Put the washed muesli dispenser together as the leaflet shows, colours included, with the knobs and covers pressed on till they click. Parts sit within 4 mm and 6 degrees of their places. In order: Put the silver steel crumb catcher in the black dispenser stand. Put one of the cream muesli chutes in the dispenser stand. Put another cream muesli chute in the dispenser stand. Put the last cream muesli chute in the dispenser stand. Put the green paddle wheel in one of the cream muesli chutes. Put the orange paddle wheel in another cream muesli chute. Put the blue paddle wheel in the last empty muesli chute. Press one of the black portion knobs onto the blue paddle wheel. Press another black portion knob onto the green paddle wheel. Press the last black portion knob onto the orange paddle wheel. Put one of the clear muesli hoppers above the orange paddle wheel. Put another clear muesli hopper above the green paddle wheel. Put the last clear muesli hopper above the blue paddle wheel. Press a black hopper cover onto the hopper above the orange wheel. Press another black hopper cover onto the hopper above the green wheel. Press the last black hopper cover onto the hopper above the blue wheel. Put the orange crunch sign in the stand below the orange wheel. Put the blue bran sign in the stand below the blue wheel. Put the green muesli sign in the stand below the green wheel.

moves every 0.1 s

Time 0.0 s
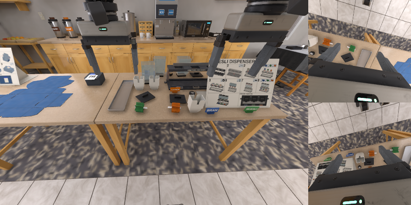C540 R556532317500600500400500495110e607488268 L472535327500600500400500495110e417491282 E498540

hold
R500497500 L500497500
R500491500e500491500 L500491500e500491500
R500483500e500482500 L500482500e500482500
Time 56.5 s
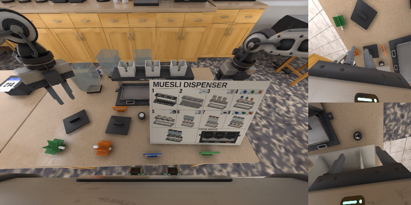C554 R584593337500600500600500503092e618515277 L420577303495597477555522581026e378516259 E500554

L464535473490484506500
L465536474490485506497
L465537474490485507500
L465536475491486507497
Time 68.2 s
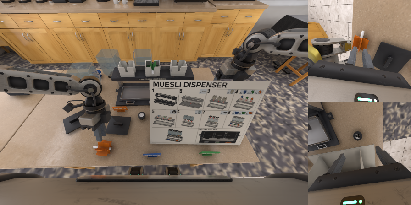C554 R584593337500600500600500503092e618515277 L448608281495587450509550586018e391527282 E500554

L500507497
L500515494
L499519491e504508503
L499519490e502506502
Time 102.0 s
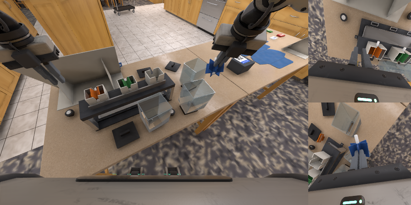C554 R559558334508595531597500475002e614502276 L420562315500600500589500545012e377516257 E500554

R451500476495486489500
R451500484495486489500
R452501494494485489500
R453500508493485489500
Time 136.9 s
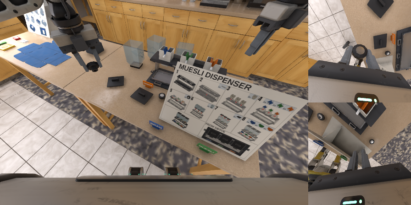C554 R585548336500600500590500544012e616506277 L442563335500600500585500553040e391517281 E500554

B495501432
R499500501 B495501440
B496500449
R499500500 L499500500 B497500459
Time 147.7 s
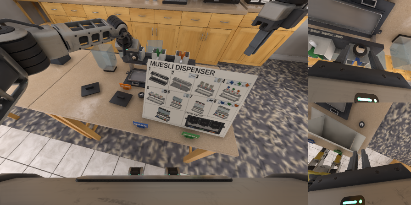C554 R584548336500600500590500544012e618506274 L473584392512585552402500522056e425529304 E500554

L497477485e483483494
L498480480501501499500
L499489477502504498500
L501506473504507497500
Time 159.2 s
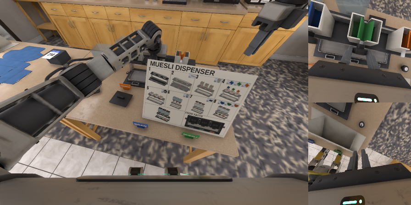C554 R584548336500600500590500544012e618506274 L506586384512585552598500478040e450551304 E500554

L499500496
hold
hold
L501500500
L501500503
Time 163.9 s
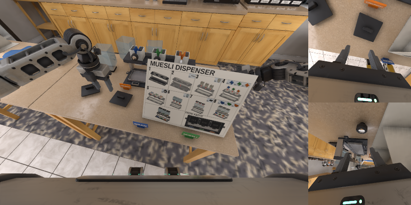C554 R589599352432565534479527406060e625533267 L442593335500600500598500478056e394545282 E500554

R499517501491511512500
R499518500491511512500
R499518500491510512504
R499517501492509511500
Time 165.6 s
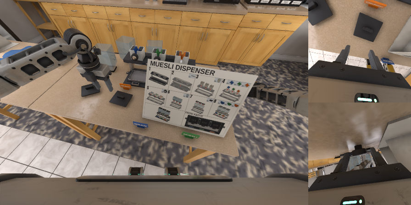C554 R583623355423553537457500410064e614551277 L442593335500600500598500478056e394545282 E500554

hold
R499501500
hold
R500500500500500500466
hold
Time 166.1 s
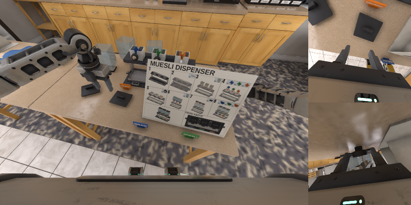C554 R583623355423553537457500410062e613552278 L442593335500600500598500478056e394545282 E500554

hold
hold
hold
hold
R500494500
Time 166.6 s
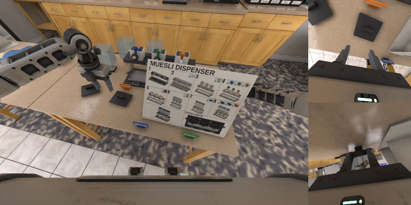C554 R583623355423553537457500410041e613552278 L442593335500600500598500478056e394545282 E500554

R501487499500499499500
R501476500502498496500
R501466501505497494500
R501459500508496491500
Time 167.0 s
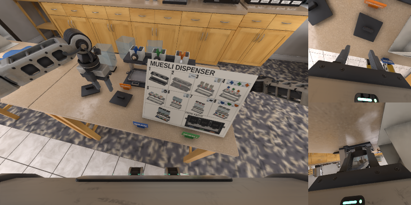C554 R583612355426556537460507409041e618545274 L442593335500600500598500478056e394545282 E500554

R501457500510494488500
R501456500511493486500
R501456500510493486500
R502456501510493486500
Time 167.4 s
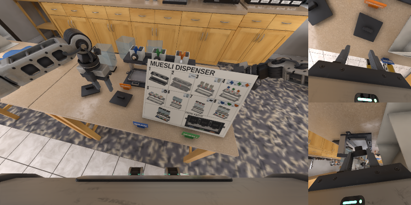C554 R584593355435564540473529408041e625532267 L442593335500600500598500478056e394545282 E500554

R502457501509492486500
R501456501509492486500e504479491 Le500500500
R501456500509492486500e503480492
R502456500509491486500
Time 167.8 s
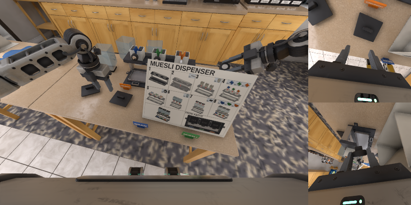C554 R584574356444571542491546411041e627524263 L442593335500600500598500478056e394546282 E500554

R502457500508491486500
R501456501507491486500
R500456500507491485500
R495462498507491485500
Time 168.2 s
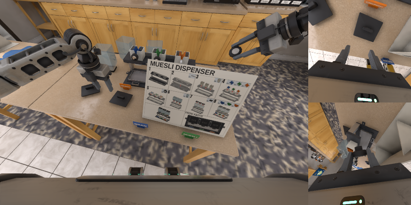C554 R585555355455578544514555418041e627518261 L442593335500600500598500478056e394546282 E500554

R488471495507491485500
R477483490507490486500
R468493485506490486500
R462499483506490485500e496489504
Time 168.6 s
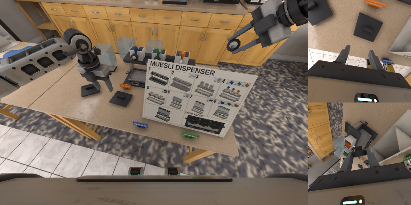C554 R574549350466582546538557427041e626514261 L442593335500600500598500478056e394545282 E500554

R460500483505490485500e493486509
R460500484504490485500e491485513
R461501487504489485500e487484518
R463501496504489485500e481481524
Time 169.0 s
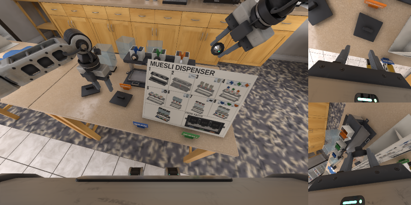C554 R557549344478585548561550439041e622508267 L442593335500600500598500478056e394545282 E500554

R465502507503490485500e475480530
R470509517503490485500e471483533
R477517523503489485500
R484526525503489485500
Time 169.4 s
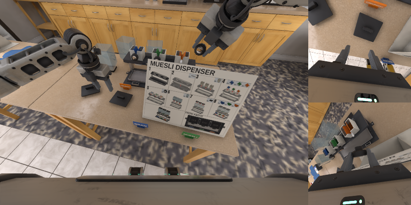C554 R545554352490587549580537452041e610501280 L442593335500600500598500478056e394545282 E500554

R488532525502490485500 L500500500
R490535525502490485500
R491536525502489485500
R492537525501489485500
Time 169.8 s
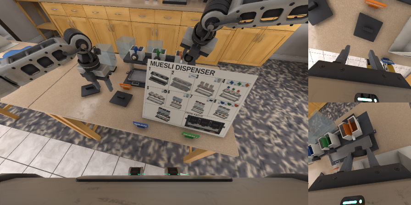C554 R541569363502586550592518466041e598503292 L442593335500600500598500478056e394545282 E500554

R492536524500490485500e467510523
R493534520500491487500
R494531516500493490500
R497524509500496494500
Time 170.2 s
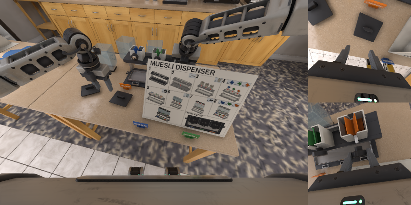C554 R538583371511585551597501478041e586508301 L442593335500600500598500478056e394545282 E500554

R499515504
R500506501
hold
hold
R501500502
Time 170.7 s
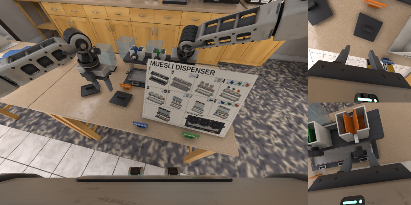C554 R538586371511585551598500478041e584511302 L442593335500600500598500478056e394545282 E500554

R501500506
R502500509
R502500511501500500500
R502500512
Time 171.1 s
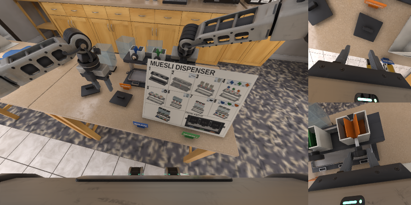C554 R538586375511585551598500478041e583512303 L442593335500600500598500478056e394545282 E500554

R503500512
R504500513
R505501517
R505501519
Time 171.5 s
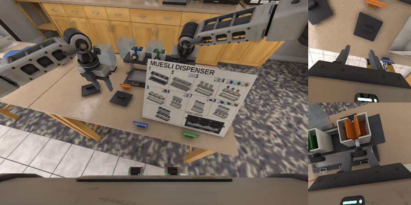C554 R539585378511585551598500478041e582513304 L442592336500600501598500478056e394545282 E500554

R504503515
hold
R503501511
hold
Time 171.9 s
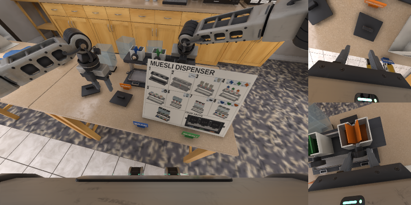C554 R539585379511586550598500478041e581514304 L442592335500600501598500478056e394545282 E500554

hold
R503501508503500499500
R502501504
R501501500
R500500496
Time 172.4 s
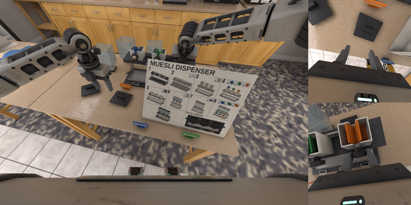C554 R539586378512585551598500478041e581513303 L442593335500600500598500478056e394545282 E500554

R499499494
R498499493
R499500495
hold
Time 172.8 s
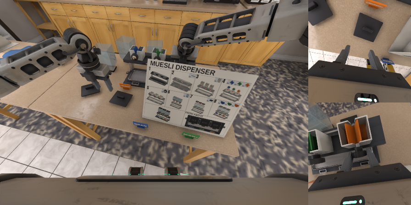C554 R539585376512585552598500478041e582513303 L442593335500600500598500478056e394545281 E500554

hold
R500500501
R501500503
R501500503e497498501
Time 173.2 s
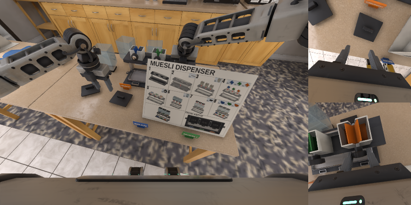C554 R539586377512585552598500478041e582513303 L442593335500600500598500478056e394545282 E500554

R501500502500500500516
hold
hold
hold
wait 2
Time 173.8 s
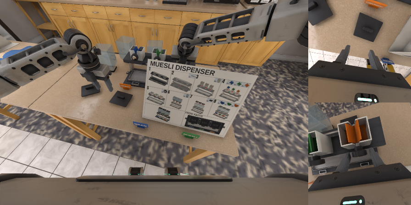C554 R539586378512585552598500478057e581513303 L442593335500600500598500478056e394546282 E500554

R499495497 L496494500
R498490494 L490487500
R497481489 L482476500
R497475485 L476468500
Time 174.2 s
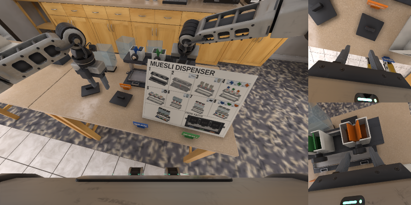C554 R538582375512585552598500478057e583510302 L438587335500600500598500478056e392543280 E500554

R499469481498500501500 L472462500
R501467478496500501500 L470460500
R505463476494500501500 L471461500e491479493
R509461473491500502500 L474465500e491477492
